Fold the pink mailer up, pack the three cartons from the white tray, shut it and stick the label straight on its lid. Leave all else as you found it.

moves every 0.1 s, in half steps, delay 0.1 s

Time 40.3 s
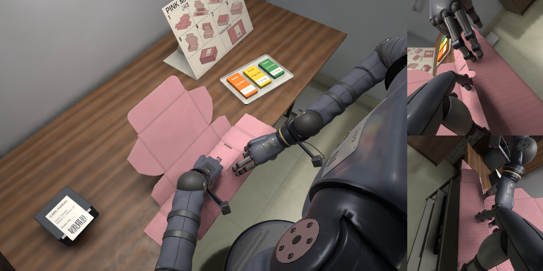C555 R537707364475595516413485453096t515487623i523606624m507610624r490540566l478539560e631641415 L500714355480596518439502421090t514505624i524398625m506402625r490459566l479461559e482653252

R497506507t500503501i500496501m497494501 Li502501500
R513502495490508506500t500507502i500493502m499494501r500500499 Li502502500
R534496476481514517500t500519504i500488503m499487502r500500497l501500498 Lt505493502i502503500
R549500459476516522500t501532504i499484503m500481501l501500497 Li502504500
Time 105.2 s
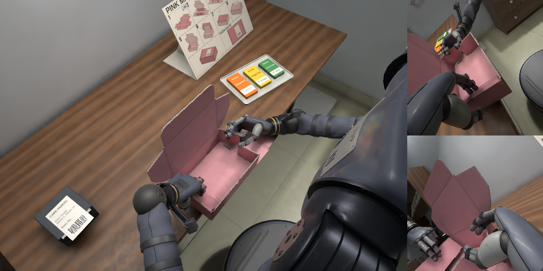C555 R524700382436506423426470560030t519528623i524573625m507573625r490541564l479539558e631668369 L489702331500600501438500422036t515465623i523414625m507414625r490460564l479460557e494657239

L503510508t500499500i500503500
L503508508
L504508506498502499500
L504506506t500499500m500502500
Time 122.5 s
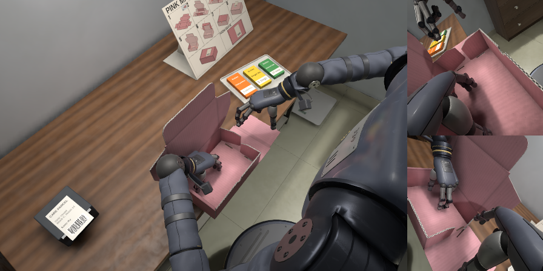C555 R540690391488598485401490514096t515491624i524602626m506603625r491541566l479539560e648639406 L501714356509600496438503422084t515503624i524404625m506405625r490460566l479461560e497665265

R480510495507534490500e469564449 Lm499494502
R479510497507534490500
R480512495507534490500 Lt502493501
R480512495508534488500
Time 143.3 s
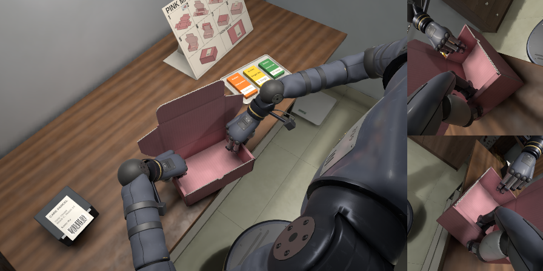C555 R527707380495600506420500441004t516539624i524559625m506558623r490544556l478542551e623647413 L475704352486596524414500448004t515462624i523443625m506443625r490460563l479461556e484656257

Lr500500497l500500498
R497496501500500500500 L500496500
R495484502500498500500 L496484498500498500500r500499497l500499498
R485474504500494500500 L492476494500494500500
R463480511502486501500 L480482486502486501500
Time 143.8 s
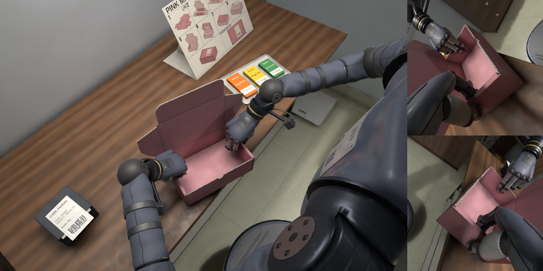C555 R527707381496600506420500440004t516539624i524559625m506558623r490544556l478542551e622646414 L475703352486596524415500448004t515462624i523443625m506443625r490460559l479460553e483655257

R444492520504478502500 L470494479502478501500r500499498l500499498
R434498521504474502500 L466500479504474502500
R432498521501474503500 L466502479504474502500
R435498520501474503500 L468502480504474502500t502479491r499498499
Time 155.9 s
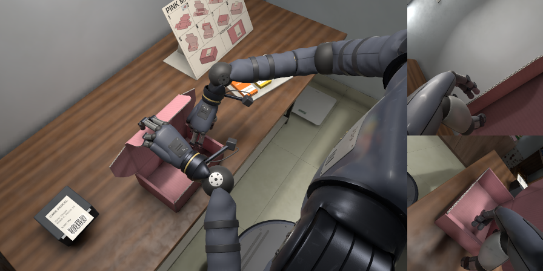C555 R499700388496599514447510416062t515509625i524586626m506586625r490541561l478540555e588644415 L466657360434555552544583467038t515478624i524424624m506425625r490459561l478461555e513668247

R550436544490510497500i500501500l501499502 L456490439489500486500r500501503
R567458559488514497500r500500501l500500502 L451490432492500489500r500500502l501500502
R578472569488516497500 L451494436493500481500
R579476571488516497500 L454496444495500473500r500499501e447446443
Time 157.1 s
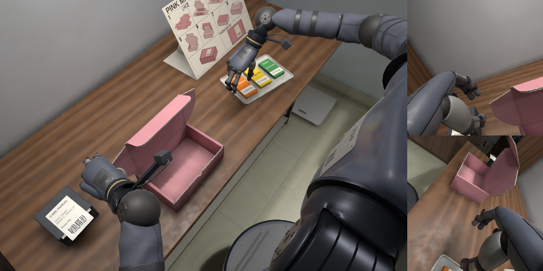C555 R532688436500600499424499435066t515506625i524587626m506587625r490540566l478539559e620630426 L443656332486589544583535456035t515478624i524428625m506428625r490460566l478461560e485639222

R523528600500512500500 L468516483505502462500
R521526595503512499500 L469526490509502462500
R514518558 L468538502513504464500
L469548509517504466500
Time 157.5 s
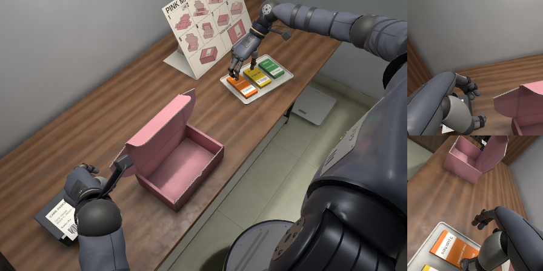C555 R536693455500600498419499441066t515506625i524587626m506587625r490540566l478539559e614631426 L438659329508588547588516456035t515478624i524428625m506428625r490460566l478461560e480630219

L469552514522502468500
L471550515522502473500
L481532511512500484500
hold
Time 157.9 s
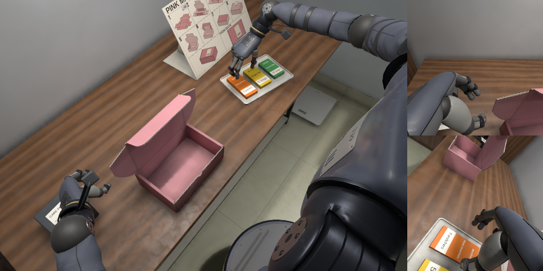C555 R536694457500600499419500442066t515506625i524587626m506587625r490540566l478539559e613631426 L432669332528576558589502454035t515478624i524428625m506428625r490460566l478461560e479633222

hold
L503498499500500500500
hold
hold
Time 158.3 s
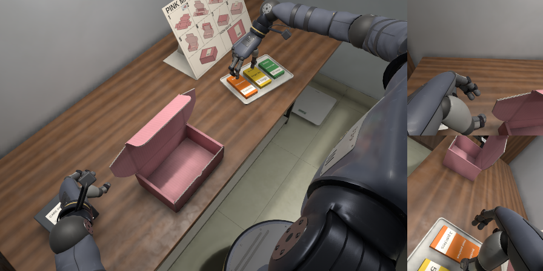C555 R537694457501600499419500442066t515506625i524587626m506587625r490540566l478539559e613631426 L431670333530574560589500455035t515478624i524428625m506428625r490460566l478461560e479634223

hold
hold
L502500501
hold
L503502499
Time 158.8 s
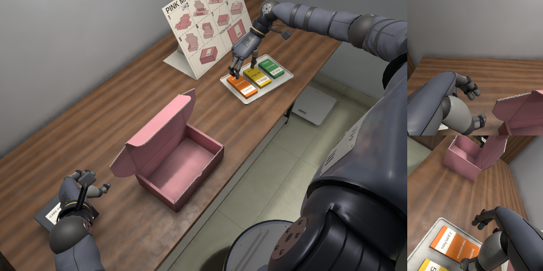C555 R536694457501600499419500442066t515506625i524587626m506587625r490540566l478539559e613631426 L431671333530574560589500455035t515478624i524428625m506428625r490460566l478461560e479634223

hold
L500500500
hold
R502520501t500502500i500499500m500498500e496500500
R502556501t501511500i499494500m500494500r500500498l500501499
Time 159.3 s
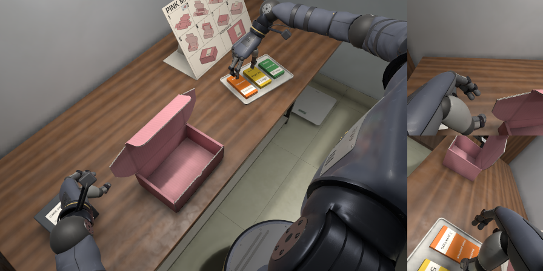C555 R536694457501600499419500442066t515506625i524587626m506587625r490540566l478539559e613631426 L431671333530574560589500455035t515478624i524428625m506428625r490460566l478461560e479634223

R502576501t500503500i500498500m500498500r499500500l500501500
R503574499500502500500t501513499i499493500m500493499r500500498l501501499
R503558499t500495500i500502500m500502500r500500501l501500501
R501542498m500503500
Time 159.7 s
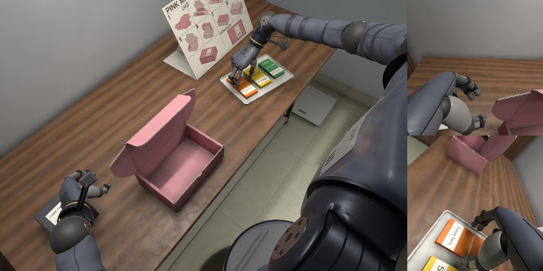C555 R537707457501600499419500442055t515513625i523583626m506583625r490540565l478539559e609635424 L431671333530575559589500455035t515478624i524428625m506428625r490460566l478461560e479634223

R500526500
hold
hold
R502504501
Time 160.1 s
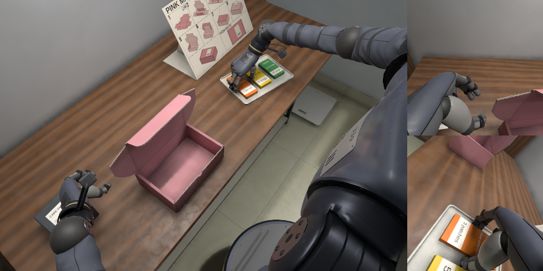C555 R537713457500600499418500442062t516508625i523585626m506585625r490540566l479539559e606638423 L431671333530574560589500455035t515478624i524428625m506428625r490460566l478461560e479634223

Rt499499499
Rt498499499
hold
Rt499499500m500501501
L499498502
hold
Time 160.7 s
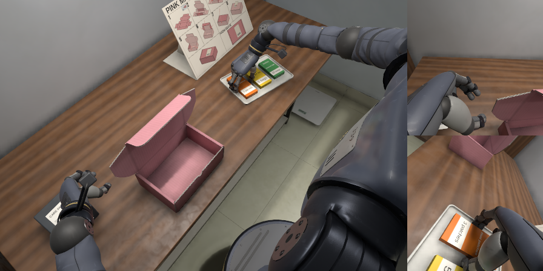C555 R537713457500600499418499442063t515508624i523586626m506586625r490540566l479539560e606638423 L432671333530574560589500455035t515478624i524428625m506428625r490460566l478461560e479634223

L499500502
hold
Rt500505501i500496500m500496501
Rt500506500m500495500
Rt500505500i500496500
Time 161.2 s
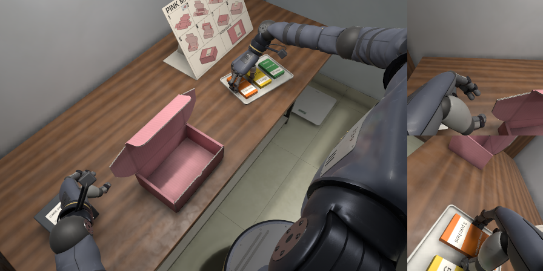C555 R537713457500600499418499442061t515508625i523584626m506585626r490540566l479539560e606638423 L431671333530574560589500455035t515478624i524428625m506428625r490460566l478461560e479634223

Ri500495500m500495500
Rt500504500m500495500
Rt501500500i500500499
R502504501i500501500m500495500
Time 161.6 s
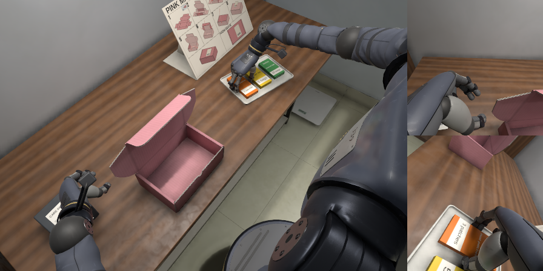C555 R537713457500600499418499442057t515510624i524580626m506583625r490540566l479539560e606638423 L431671333530574560589500455035t515478624i524428625m506428625r490460566l478461560e479634223

Rm500495500
Rm500495500
Rt500501500m500495500
hold
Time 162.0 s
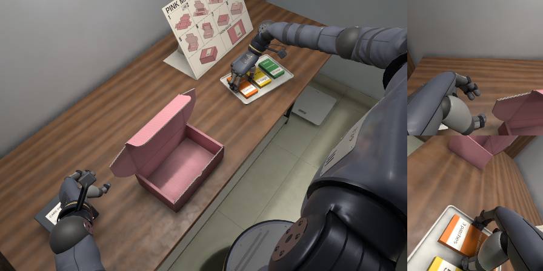C555 R536713457500600499418499442057t515509624i524582626m507582626r490540566l479539560e606638423 L431671333530574560589500455035t515478624i524428625m506428625r490460566l478461560e479634223

Rm500495500
Rm500494500
Rm500499500
Rt500505500i500498500m500497499l500500499
Rt500508500i500496500m500496499r500500497l500500497
hold
Rm500495499r500500497
R502500501t501507499i500496499r500500497l501501498
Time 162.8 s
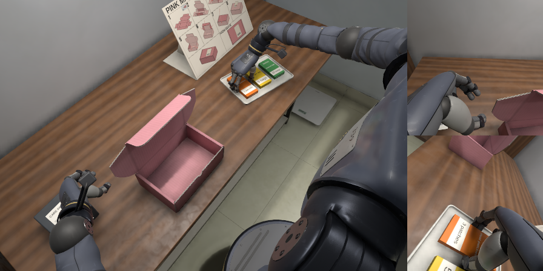C555 R537713457500600499418499442055t515511624i524581626m507581625r490540564l479539558e606638423 L431671333530574560589500455035t515478624i524428625m506428625r490460566l478461560e479634223

R502482501l501501498
R502456501
R498422499t500508500r500500497l500500498
R497404492500504500500
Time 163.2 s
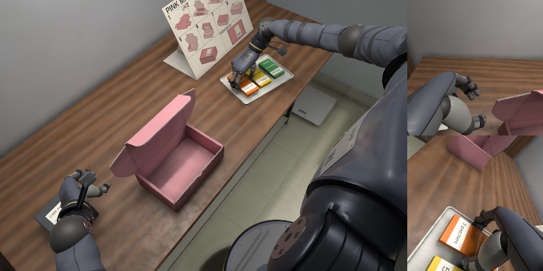C555 R537709457501600499418500442054t515511624i524580625m507580625r490540561l479540555e608636424 L431671333530574559589500455035t515478624i524428625m506428625r490460566l478461560e479634223

R486412469500514500500e556466514
R476436444500526500500r500501499l500501499e556472507
R470464428498534499500
R468482424498536499500
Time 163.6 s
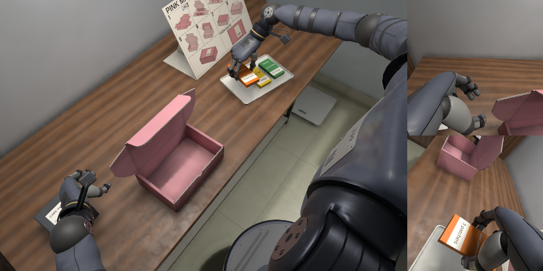C555 R534692451501600500413500451054t515511624i524580625m507580625r490540559l479540553e619630426 L431671333530574559589500455035t515478624i524428625m506428625r490460566l478461560e479634223

R467492422500538500500r500501499l500500499
R467494422500538500500
R467494422499536502500
R468494420497536501500
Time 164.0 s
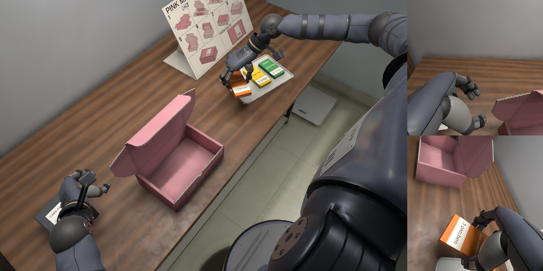C555 R527689435501600500403501476054t515511624i524580625m507580625r490542558l478541552e626629425 L431671333530574559589500455035t515478624i524428625m506428625r490460566l478461560e479634223

R468494420497538501500
R467494422500538500500
R467494422500538500500
R464494423500538500500
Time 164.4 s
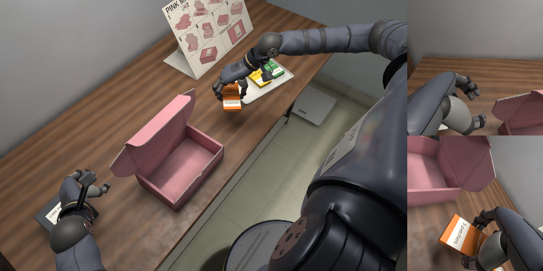C555 R521688418501600499400501502054t515511624i524580625m507580625r490542557l478541552e624634422 L431671333530574559589500455035t515478624i524428625m506428625r490460566l478461560e479634223

R459496420500538500500
R453498417500536500500
R443502417500532500500
R434506417501528498500
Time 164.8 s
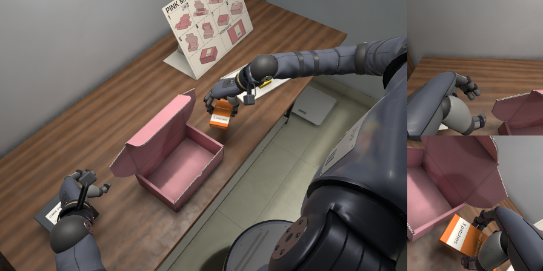C555 R512687400500600498404500529054t515511624i524580625m507580625r490542557l478541552e613647414 L431671333530575559589500455035t515478624i524428625m506428625r490460566l478461560e479634223

R428510419501524498500
R427512420500522500500e403536438
R429512421500520500500
R429510421502520501500
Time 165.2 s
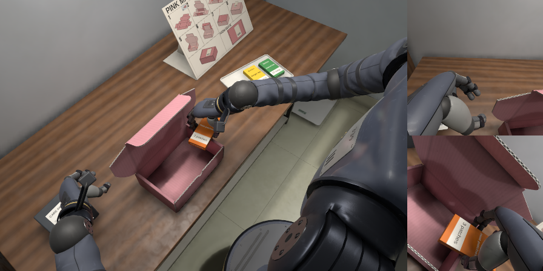C555 R497689383500600498412501547054t515511624i524580625m507580625r490542557l478541552e593658401 L431671333530575559589500455035t515478624i524428625m506428625r490460566l478461560e479634223

R428510419502520501500
R432510425500520500500
R458506453500512500500
R485502484
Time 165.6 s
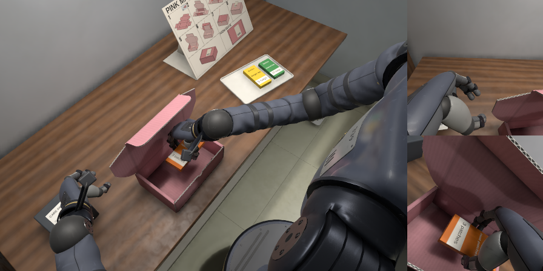C555 R482691366500600499420501560054t515511624i524580625m507580625r490542557l478541552e574662385 L431671333530575559589500455035t515478624i524428625m506428625r490460566l478461560e479634223

hold
hold
R502500501500500500500
hold
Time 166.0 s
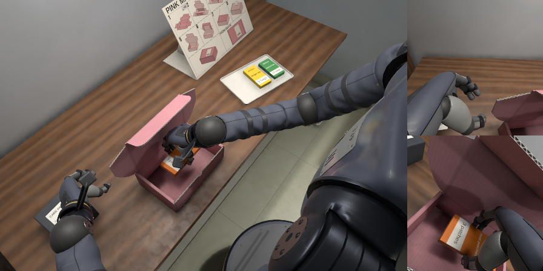C555 R480692364500600499421501561054t515511624i524580625m507580625r490542557l478541552e572661382 L431671333530574559589500455035t515478624i524428625m506428625r490460566l478461560e479634223

L499500497
L499500497
hold
hold
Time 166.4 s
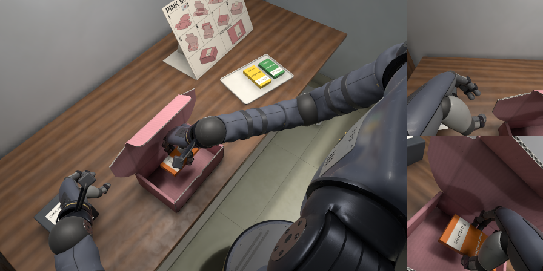C555 R480692364500600499421501561054t515511624i524580625m507580625r490542557l478541552e572662382 L431671333530574560589500455035t515478624i524428625m506428625r490460566l478461560e479634223

hold
R501532498e506502501
R501566498e512506497
R503580499 L502500501
